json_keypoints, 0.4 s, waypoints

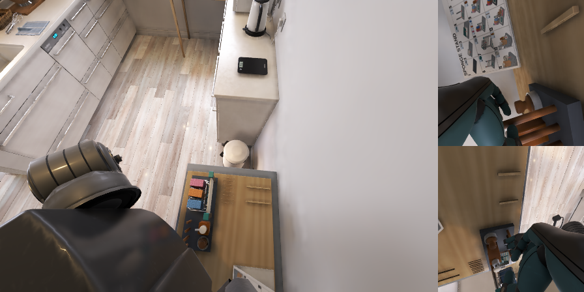R -90 -136 258, 94 29 -18, -31 50 -81, 9, tips 18 30 107, 18 64 108, 7 44 74, -10 40 66. L -20 15 113, 86 27 -43, -31 95 -1, 9, tips 18 -29 106, 18 -64 107, 7 -43 74, -10 -40 66. Base. Camera 197 45 886, 25 30 -92, 77 -64 0
{"right": {"points": [-202.9, -171.2, 280.0, -85.6, -143.5, 270.3, -94.6, -129.0, 246.7], "thumb": [17.7, 29.8, 106.6], "index": [17.8, 64.1, 107.6], "middle": [6.7, 43.6, 73.9], "ring": [-10.0, 40.3, 65.5]}, "left": {"points": [-123.5, -17.8, 164.7, -24.6, 29.0, 113.2, -15.5, 1.1, 113.6], "thumb": [17.9, -29.3, 106.1], "index": [18.1, -63.9, 107.4], "middle": [6.6, -43.4, 73.6], "ring": [-10.0, -40.1, 65.7]}, "base": [0.0, 0.0, 0.000]}

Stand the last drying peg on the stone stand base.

{"right": {"points": [-203.1, -171.5, 280.2, -85.8, -143.8, 270.6, -94.8, -129.2, 246.9], "thumb": [17.7, 29.1, 106.4], "index": [17.9, 63.9, 107.5], "middle": [6.7, 43.8, 73.5], "ring": [-10.0, 40.2, 65.6]}, "left": {"points": [-181.4, -17.4, 199.1, -84.5, 35.2, 147.2, -71.7, -4.5, 147.7], "thumb": [15.9, -18.8, 108.1], "index": [16.1, -76.4, 109.9], "middle": [6.6, -43.5, 73.7], "ring": [-10.0, -40.0, 65.6]}}
